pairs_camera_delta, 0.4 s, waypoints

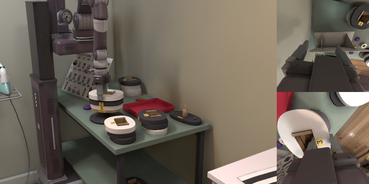R -189 23 1701, 2 96 28, -29 27 -92, 45. L -308 -386 2319, 0 96 28, 51 25 -83, 94. Base. Camera 1366, -1 -96 -28

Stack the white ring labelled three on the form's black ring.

R: position x=-1 y=+6 z=+3 rotation rx=+0.1 ry=+0.0 rz=-0.1 grip=-10 | L: position x=+0 y=+0 z=+0 rotation rx=+0.0 ry=+0.0 rz=+0.1 | base forward=+0 left=+0 turn_left=+0.0
